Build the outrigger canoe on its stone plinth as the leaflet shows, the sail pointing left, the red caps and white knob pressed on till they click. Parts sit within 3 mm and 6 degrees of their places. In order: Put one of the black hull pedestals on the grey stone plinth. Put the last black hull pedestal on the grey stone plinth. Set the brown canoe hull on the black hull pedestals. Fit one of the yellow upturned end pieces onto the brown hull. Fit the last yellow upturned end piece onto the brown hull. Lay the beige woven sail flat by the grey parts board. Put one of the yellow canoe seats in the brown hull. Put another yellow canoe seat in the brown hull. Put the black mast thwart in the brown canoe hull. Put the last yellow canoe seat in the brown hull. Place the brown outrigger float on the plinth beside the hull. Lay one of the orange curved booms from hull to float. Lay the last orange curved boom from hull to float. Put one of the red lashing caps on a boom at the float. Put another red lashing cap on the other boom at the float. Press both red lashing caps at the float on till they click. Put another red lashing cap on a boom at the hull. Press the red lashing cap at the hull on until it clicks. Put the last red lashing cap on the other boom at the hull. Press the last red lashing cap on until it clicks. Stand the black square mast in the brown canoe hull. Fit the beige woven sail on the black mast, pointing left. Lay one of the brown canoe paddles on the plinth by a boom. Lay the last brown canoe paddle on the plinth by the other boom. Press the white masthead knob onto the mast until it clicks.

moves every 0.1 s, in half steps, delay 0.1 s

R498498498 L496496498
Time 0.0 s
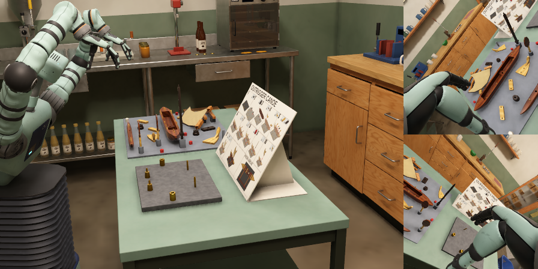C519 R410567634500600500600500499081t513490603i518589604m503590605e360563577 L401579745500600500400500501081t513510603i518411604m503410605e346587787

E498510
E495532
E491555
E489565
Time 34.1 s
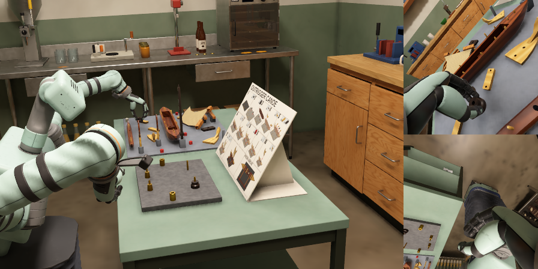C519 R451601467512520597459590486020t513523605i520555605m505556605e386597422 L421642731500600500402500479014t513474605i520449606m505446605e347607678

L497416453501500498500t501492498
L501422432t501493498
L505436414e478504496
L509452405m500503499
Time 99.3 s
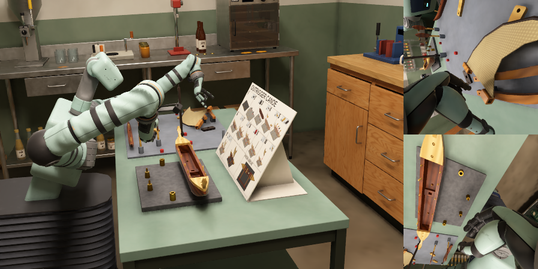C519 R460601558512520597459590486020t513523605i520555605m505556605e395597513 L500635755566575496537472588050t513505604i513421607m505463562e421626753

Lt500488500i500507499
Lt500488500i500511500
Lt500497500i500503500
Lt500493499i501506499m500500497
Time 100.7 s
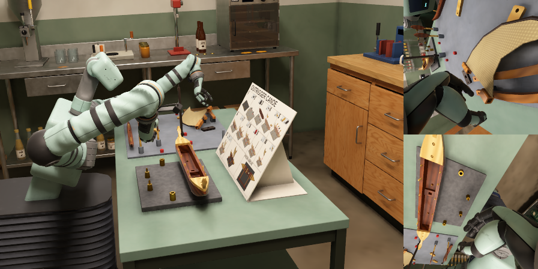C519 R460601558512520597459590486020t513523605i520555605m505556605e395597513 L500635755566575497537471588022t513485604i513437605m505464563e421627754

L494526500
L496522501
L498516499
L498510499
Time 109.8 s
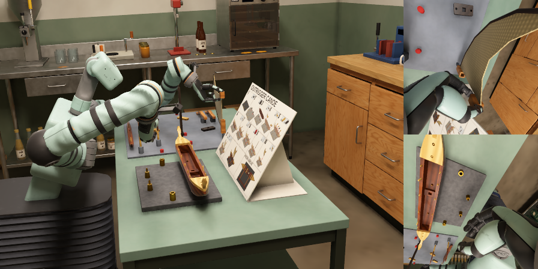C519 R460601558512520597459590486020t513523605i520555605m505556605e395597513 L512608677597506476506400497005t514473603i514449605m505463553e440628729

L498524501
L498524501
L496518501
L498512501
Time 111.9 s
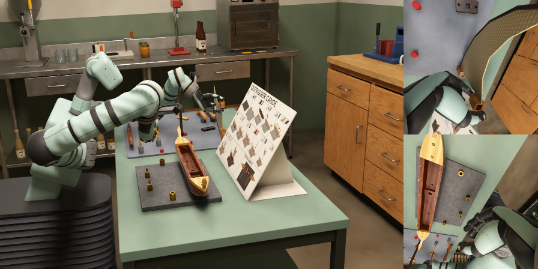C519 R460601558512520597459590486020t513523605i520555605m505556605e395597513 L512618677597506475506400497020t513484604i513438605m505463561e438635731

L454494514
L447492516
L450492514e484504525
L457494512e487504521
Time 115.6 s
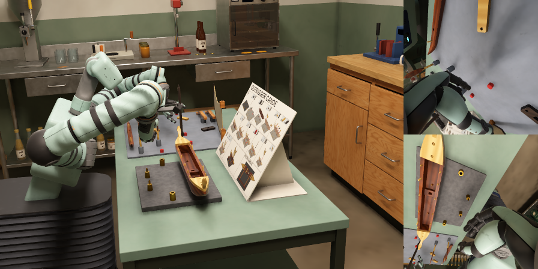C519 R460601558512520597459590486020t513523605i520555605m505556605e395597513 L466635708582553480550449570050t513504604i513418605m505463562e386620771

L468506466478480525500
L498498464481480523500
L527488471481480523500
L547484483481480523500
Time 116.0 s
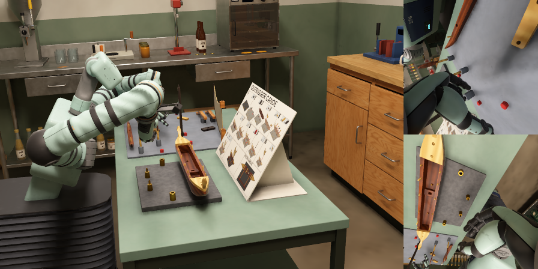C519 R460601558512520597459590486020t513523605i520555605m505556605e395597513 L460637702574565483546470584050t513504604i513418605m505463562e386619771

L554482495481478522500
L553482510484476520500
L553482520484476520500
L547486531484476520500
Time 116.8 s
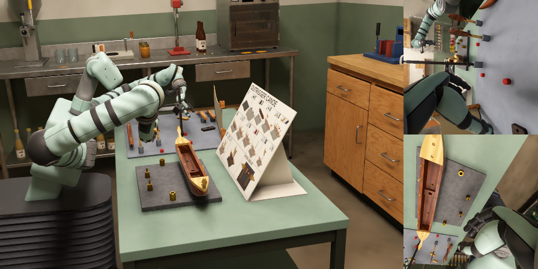C519 R460601558512520597459590486020t513523605i520555605m505556605e395597513 L481634711553584487513507599050t513504604i513418605m505463562e401622767

L499506558490472520500
L493508558490470520500
L487512557492470521500
L485510558492470519500
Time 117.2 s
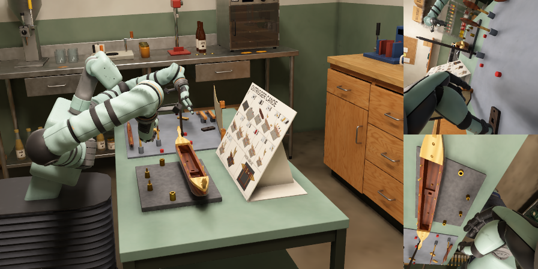C519 R460601558512520597459590486020t513523605i520555605m505556605e395596513 L481636722543590490492515599050t513504604i513418605m505463562e396620768

L484510556494470519500
L482510555494470519500
L482510555494470519500
L480510554496470520500
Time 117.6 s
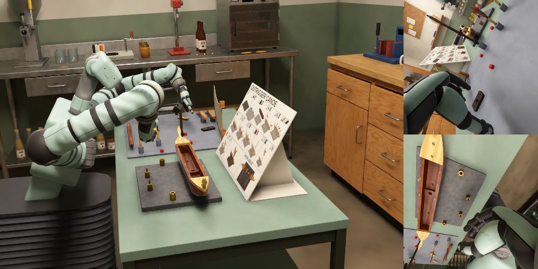C519 R460601558512520597459590486020t513523605i520555605m505556605e395596513 L477639735531595493468517593050t513504604i513418605m505463562e388617770

L480512554498468520500
L480512554499468518500
L478512552499468518500
L478512552501468519500
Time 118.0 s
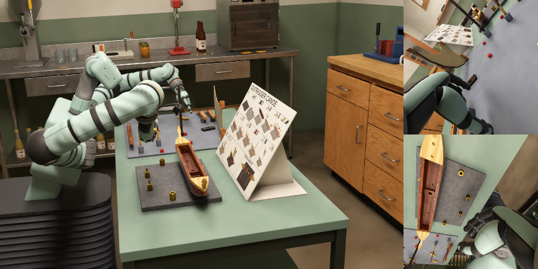C519 R460601558512520597459590486020t513523605i520555605m505556605e395596513 L472643748516599496441512580050t513504604i513418605m505463562e381613771

L480512553503470518500
L486510548502474513500
L490508541503476511500
L494506527503482509500
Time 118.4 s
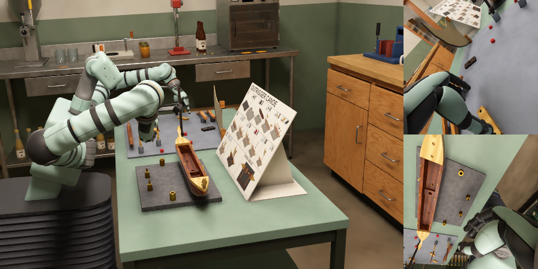C519 R460601558512520597459590486020t513523605i520555605m505556605e395596513 L468645758506600499426505567050t513504604i513418605m505463562e378612771

L497502518502488507500
L497500510
hold
L498496499
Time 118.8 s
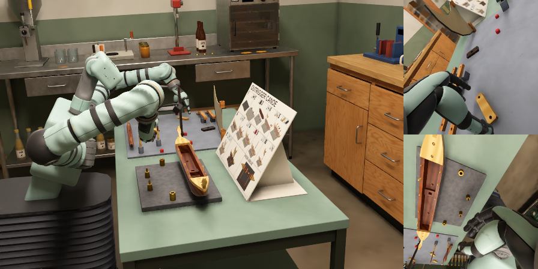C519 R460601558512520597459590486020t513523605i520555605m505556605e395596513 L468647763500600500419500559050t513504604i513418605m505463562e378612771

hold
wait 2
L499498498
hold
hold
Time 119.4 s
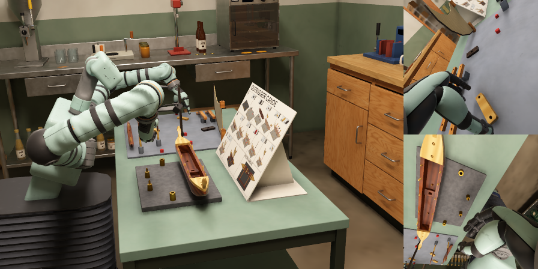C519 R460601558512520597459590486020t513523605i520555605m505556605e395596513 L468647763500600501420500559050t513504604i513418605m505463562e378612771

hold
Lm500500501
Lt500502500i502498500m499499510
Lt500504500i505495500m499492527
Lt500506499i506494499m499469539
Lt500505499i505495499m501450531
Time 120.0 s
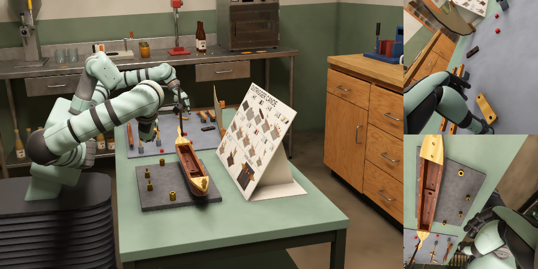C519 R460601558512520597459590486020t513523605i520555605m505556605e395596513 L468647763500600501420500559057t513507604i516414605m504460582e378612771

Lm501461515
Lm501476502
Lm500490499
hold
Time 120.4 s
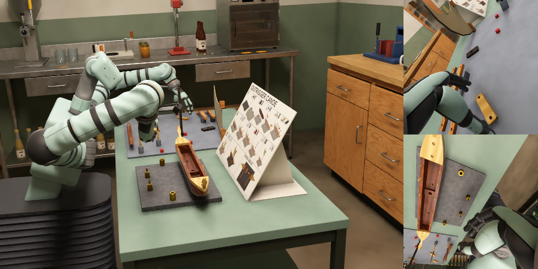C519 R460601558512520597459590486020t513523605i520555605m505556605e395596513 L468647763500600501420500559081t513511603i520410604m505415606e378612771

Lt500495501i500505501m500505500
Lm500505500
Lt500494501i500506501m500505500
Lt500493501i500503501
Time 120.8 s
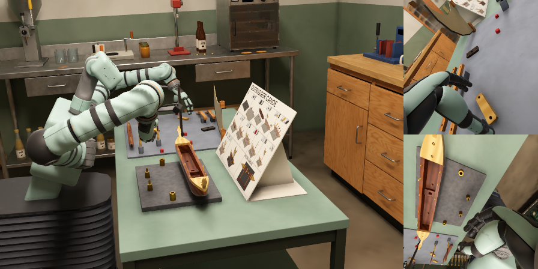C519 R460601558512520597459590486020t513523605i520555605m505556605e395596513 L468647763500600501420500559076t513505604i520416605m505417605e378612771

Lt500486501i500506501m500505500
Lt499500500i500501500m500501500
Lt500504499
hold
hold
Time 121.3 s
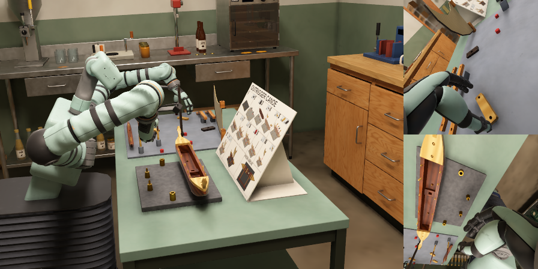C519 R460601558512520597459590486020t513523605i520555605m505556605e395596513 L468647763500600501420500559070t513502605i520419606m505419605e378612771

L498510499498500501500t500501500
L496522499
L496524499
L498522499
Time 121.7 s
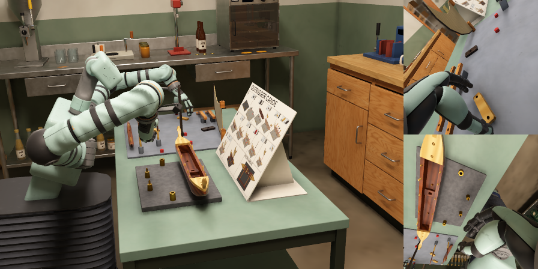C519 R460601558512520597459590486020t513523605i520555605m505556605e395596513 L468650763499600499419500559073t513504604i520418606m505419605e378612771

L498516499
L498510499
L498504499
hold
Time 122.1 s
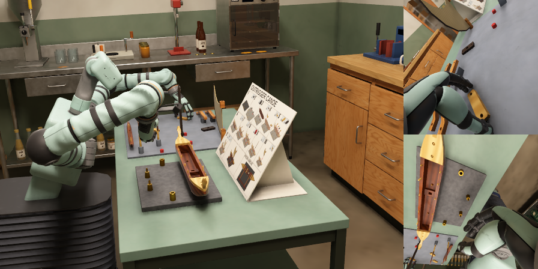C519 R460601558512520597459590486020t513523605i520555605m505556605e395596513 L468654763499600500420500559072t513503604i520418606m505419605e378613771

hold
Lt500497500i500502500m500503500
Lt500495500i500504500m500505500
Lt500495500m500505500
Lt500495500i500503500m500505500
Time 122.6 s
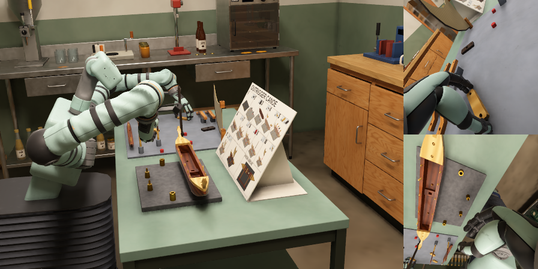C519 R460601558512520597459590486020t513523605i520555605m505556605e395596513 L468654763499600500420500559064t513499604i520422606m505422605e378613771

Lt500495500i500503500m500505500
Lt500495500i500503500m500505500
Lt500495500i500503500m500505500
Lt500501500i500503500m501500500
Lt500501500i500503500
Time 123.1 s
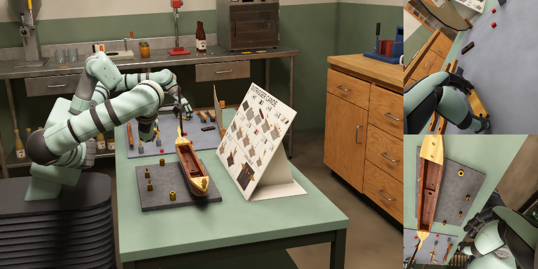C519 R460601558512520597459590486020t513523605i520555605m505556605e395596513 L468654763499600500420500559057t513496604i520425606m505426605e378613771

Lt500497500i500499500m500501500
Lt500491500i501500500m500504500
Lt500487500i500502500m500506500
Lt500488500i500505500
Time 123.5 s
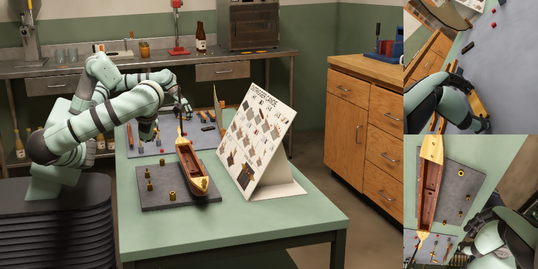C519 R460601558512520597459590486020t513523605i520555605m505556605e395596513 L468654763499600500420500559057t513495604i520425606m505426605e378613771

L498492499m500507499
L498484499
L498478499
L498476499t501489499
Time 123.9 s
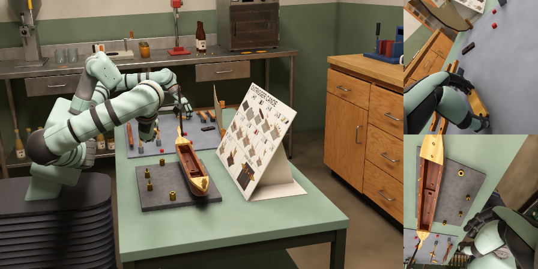C519 R460601558512520597459590486020t513523605i520555605m505556605e395596513 L468653763499600500420500559056t513494605i520426605m506426605e378613771

L496476501
L496478499
L498486499
hold
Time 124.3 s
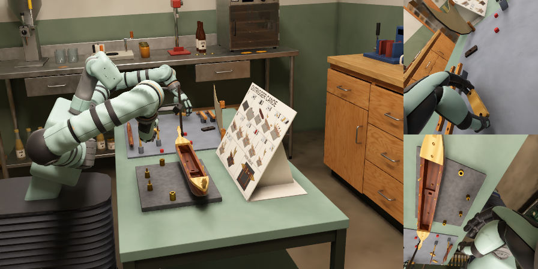C519 R460601558512520597459590486020t513523605i520555605m505556605e395596513 L467648763499600500420500559056t513494604i520426605m506426605e378612771

L498496499
hold
L499494498
L501486482500496500500t500491500i500504500m499505500
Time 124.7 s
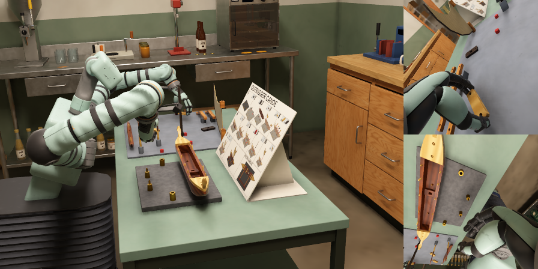C519 R460601558512520597459590486020t513523605i520555605m505556605e395596513 L468648763499600500420500559056t513494604i520426605m506426605e378612771

L503472461500494500500i500503500
L509452440500492500500t500492500
L516438425500490500500e529494494
L520436418500492500500t500493500e542496492
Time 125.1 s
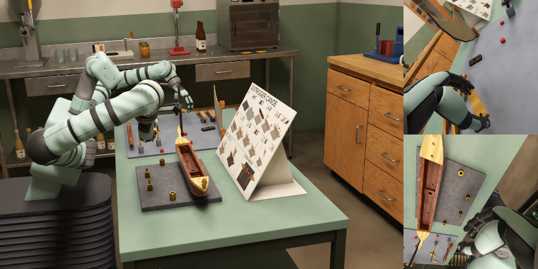C519 R460601558512520597459590486020t513523605i520555605m505556605e395596513 L470640753499600500417499555056t513494604i520426605m505426605e380611771

L523438415499494498500e553498489
L526446414499494498500i499502500
L527452410500496500500m500504499
L530460407500496500500
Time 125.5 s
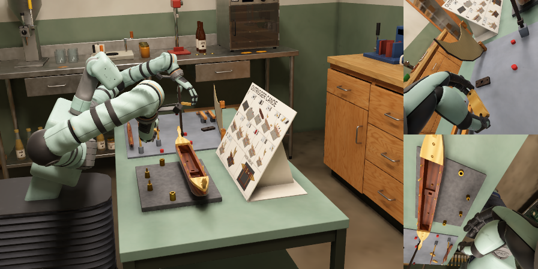C519 R460601558512520597459590486020t513523605i520555605m505556605e395597513 L476628734499600500414500551056t513495604i520426605m505426605e390610769

L530468405499496498500t500493500
L529476402499494498500
L527482402500494500500
L527484402500492500500
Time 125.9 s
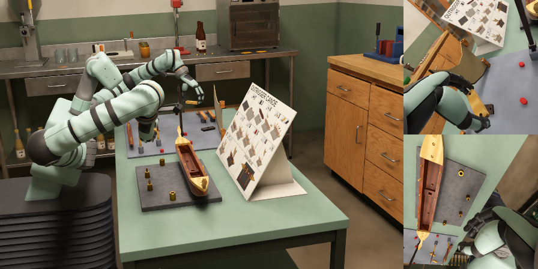C519 R460601558512520597459590486020t513523605i520555605m505556605e395597513 L484622710499600501412499547056t513495604i519425605m505426605e409608760

L525482401499490498500
L519478399499488498500
L515472400499486498500
L509468400499484498500
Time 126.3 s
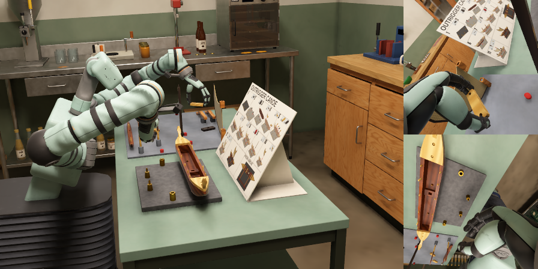C519 R460601558512520597459590486020t513523605i520555605m505556605e395597513 L489619690499600501408499540056t513495604i519425605m505426605e420604751

L502468402501482498500
L494470402501478498500
L488476400499476498500
L482484399498474499500
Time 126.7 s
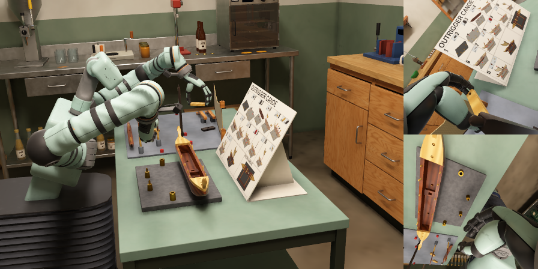C519 R460601557512520597459590486020t513523605i520555605m505556605e395597513 L489612665500600501403500523056t513495604i519425605m505426605e430592731

L478492398498474499500
L475500401499474498500
L473508402501474498500
L473516402500474500500
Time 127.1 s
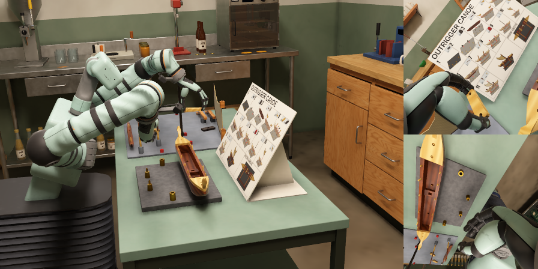C519 R460601558512520597459590486020t513523605i520555605m505556605e395597513 L485613642500600501400500502056t513495604i519425605m505426605e433583711

L470524404498474499500
L470536410499476498500t499493500i501502500m501504500
L471546421499480498500
L477554445499488498500
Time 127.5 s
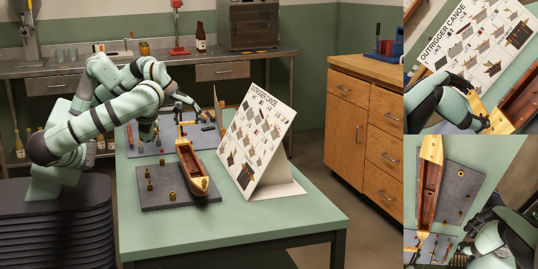C519 R460601557512520597459590486020t513523605i520555605m505556605e395597513 L480619624500600501401500486056t513495604i520425605m505426605e433580694

L482558470498494499500
L489548488
L494532498500500500500
L498516501
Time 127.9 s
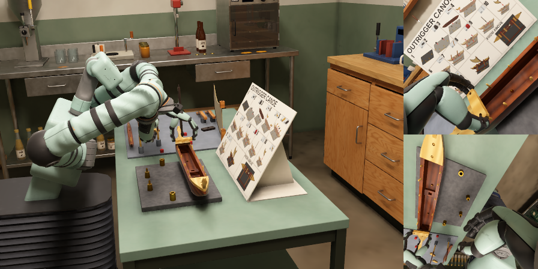C519 R460601558512520597459590486020t513523605i520555605m505556605e395597513 L477632617501600501402501481056t513495604i520425605m506426605e434583685

hold
hold
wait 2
Lt501494500i499503500
L497496503
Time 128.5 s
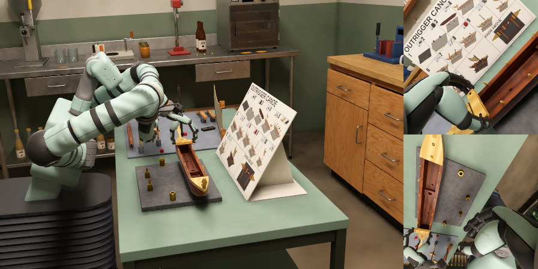C519 R460601558512520597459590486020t513523605i520555605m505556605e395597513 L477633617500600501402501481056t513495604i520425605m506426605e434583685

hold
L497496503
hold
hold
L498498501502500501500
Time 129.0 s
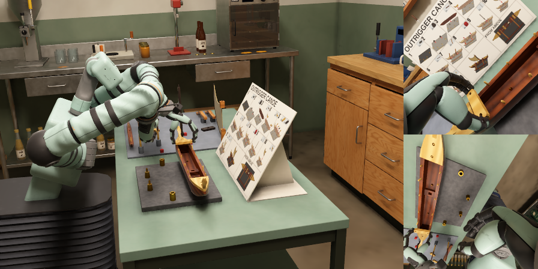C519 R460601558512520597459590486020t513523605i520555605m505556605e395597513 L477633618500600501402501481056t513495604i520426605m506426605e434583686

L498502501504500501500
L498504501504500501500
L498506501
L498506501
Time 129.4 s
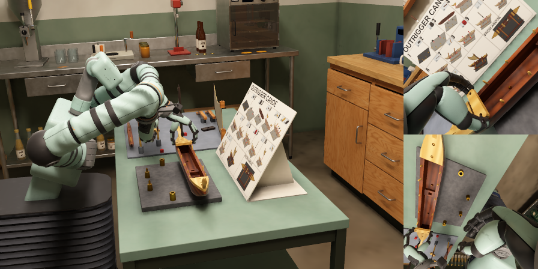C519 R460601557512520597459590486020t513523605i520555605m505556605e395597513 L477634618500600503402500481056t513495604i520426605m506426605e434584685

L498506501
L498506501
L498506501
hold
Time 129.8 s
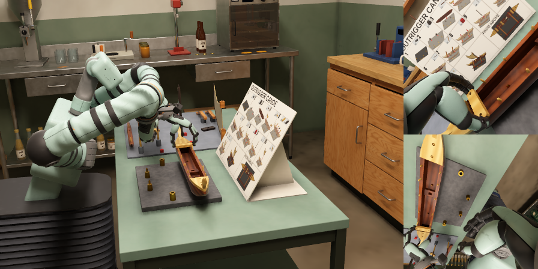C519 R460601558512520597459590486020t513523605i520555605m505556605e395597513 L477636618499600503402500481056t513495604i520426605m506426605e435585685

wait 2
Lt500497500i500501500m500502500
Lt499500500i500501500m500501500
Lt500501500i500499500m500499500
Lt500501500i500498500m500498500
Lt500502500i500497500m500497500
Lt500503500i500497500m500497500
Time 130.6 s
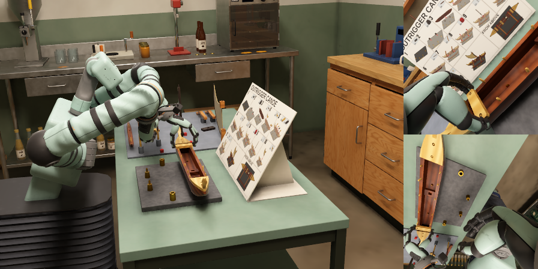C519 R460601558512520597459590486020t513523605i520555605m505556605e395597513 L477636618500600503402500481060t513497604i520424605m506424605e435585685

Lt500506500i500495500m500495500
Li500497500
Lt500503500
hold
L498488501
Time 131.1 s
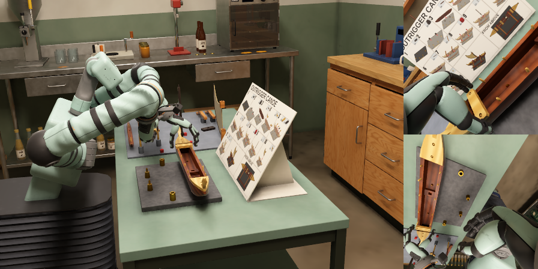C519 R460601558512520597459590486020t513523605i520555605m505556605e395597513 L477636618500600503402500481070t513502604i520420605m506419605e435585685

L498472501
L499450504500502500500t500501500i500498500m500499500
L505428506500506500500
L523418515498510499500
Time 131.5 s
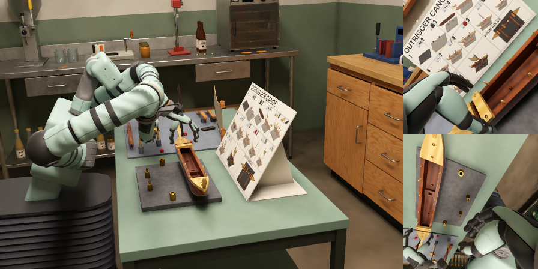C519 R460601557512520597459590486020t513523605i520555605m505556605e395597513 L477631618499600503402500482071t513503604i520419605m506419605e434583685

L545420532498510499500
L558434551500510500500
L560450566500510500500
L551464582498510499500
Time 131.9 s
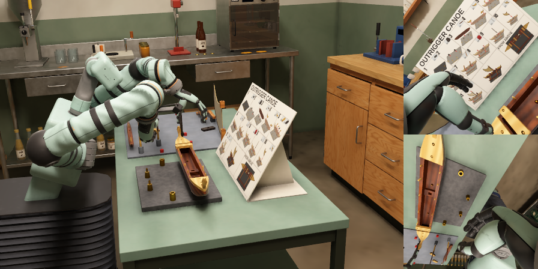C519 R460601557512520597459590486020t513523605i520555605m505556605e395597513 L486615624499600503401500489073t513503604i520418605m506418605e433581689

L536476596500508500500
L519484604501508498500
L505488604501508498500
L494492605500508500500
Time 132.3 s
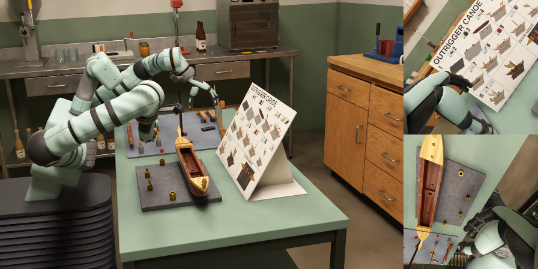C519 R460601558512520597459590486020t513523605i520555605m505556605e395597513 L495609647500600502400500497073t513503604i520418605m506418605e434584711

L483496606499508502500
L473500605499508502500
L467502603499508502500
L462502601499510502500
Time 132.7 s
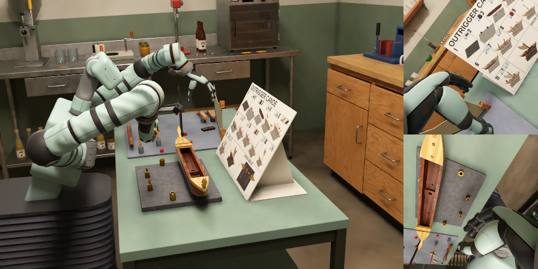C519 R460601558512520597459590486020t513523605i520555605m505556605e395597513 L491609670500600502400500504073t513503604i520418605m506418605e427588733

L455504597499510502500
L449506593501512502500
L444506592501512502500
L438508588499512502500
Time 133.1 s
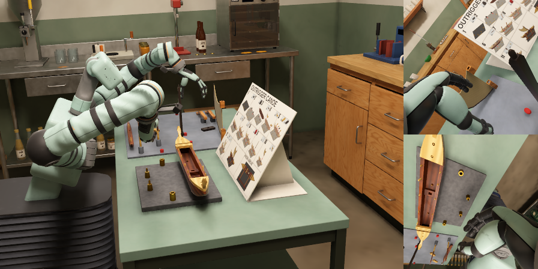C519 R460601558512520597459590486020t513523605i520555605m505556605e395597513 L481611691501600502401500513073t513503604i520418605m506418605e413593751

L435508585499514502500
L433510585499516502500
L430512581499516504500
L427516578499516504500
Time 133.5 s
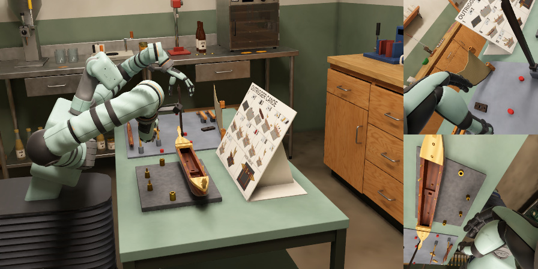C519 R460601558512520597459590486020t513523605i520555605m505556605e395597513 L469613708501600501402501522073t513503604i520418605m506418605e398597762

L427518576499518502500
L426520574499518502500
L425522572499518502500
L425526570499518502500
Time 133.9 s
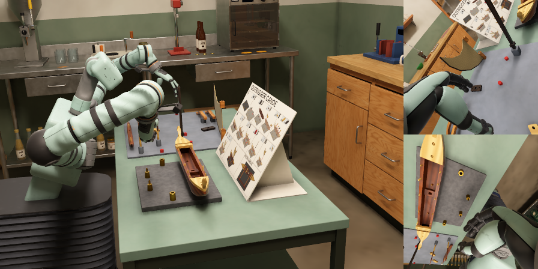C519 R460601558512520597459590486020t513523605i520555605m505556605e395597513 L451618726501600501407501536073t513503604i520418605m506418605e366601768

L425530570499518504500
L428536568499518504500e410508482
L430544567499518502500e421514479
L433550566499516502500e432516478
